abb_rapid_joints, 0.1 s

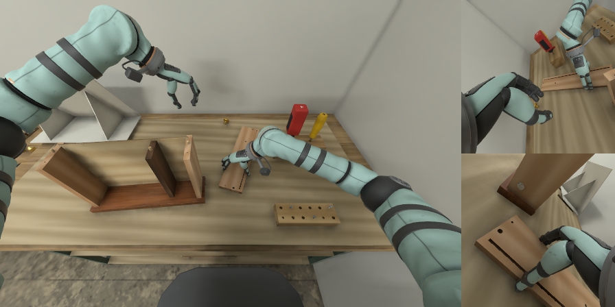R joints 58 37 -53 96 91 -69 4, 487 -21 27, 0 2 -100, 28 96 2, 81, tips 12 -8 104, 17 86 105, 3 85 105. L joints 86 56 -51 84 127 -87 6, 565 131 265, 0 0 -100, -42 91 0, 30, tips 13 -18 104, 18 -60 106, 4 -60 106. Torso joints 245. Base. Head 0 42. Camera 142 0 528, 65 0 -76, 0 -100 0
T_ROB_R: MoveAbsJ [57.9,37.4,-52.9,95.7,90.8,-69.2,3.7], vmax, fine, tool0;
T_ROB_R: g_MoveTo 80.6;
T_ROB_R: Set_thumb [12.5,-8.5,103.8];
T_ROB_R: Set_index [17.5,85.7,105.3];
T_ROB_R: Set_middle [3.3,84.7,105.4];
T_ROB_L: MoveAbsJ [85.5,56.1,-51.0,83.9,127.1,-87.0,6.5], vmax, fine, tool0;
T_ROB_L: g_MoveTo 29.6;
T_ROB_L: Set_thumb [12.9,-18.1,104.4];
T_ROB_L: Set_index [17.6,-60.2,105.6];
T_ROB_L: Set_middle [3.9,-60.4,105.6];
Set_torso [245.2];
Set_base [0.0,0.0,0.0];
Set_head [-0.1,42.0];

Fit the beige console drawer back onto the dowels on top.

T_ROB_R: MoveAbsJ [56.8,38.6,-52.6,97.4,94.6,-69.8,-1.7], vmax, fine, tool0;
T_ROB_R: g_MoveTo 65.8;
T_ROB_R: Set_thumb [10.2,24.5,106.9];
T_ROB_R: Set_index [16.8,66.0,107.9];
T_ROB_R: Set_middle [4.2,70.5,105.3];
T_ROB_L: g_MoveTo 29.3;
T_ROB_L: Set_thumb [12.2,-18.1,105.1];
T_ROB_L: Set_index [17.6,-60.4,105.6];
T_ROB_L: Set_middle [3.9,-60.6,105.7];
Set_base [0.1,-0.1,0.0];
